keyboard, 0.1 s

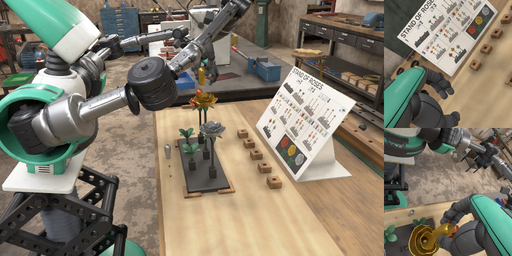R 23 253 915, 0 100 0, -79 0 61, 16, tips 15 32 124, 24 64 126, 6 63 125, -11 43 56, -22 42 51. L 42 383 1228, 0 100 0, -96 0 29, 30, tips 15 -24 124, 23 -69 125, 6 -69 125, -10 -40 66, -21 -39 60. Base. Camera 598, -2 44 90, 100 4 0

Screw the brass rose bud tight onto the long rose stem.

R> d1 f2 x15
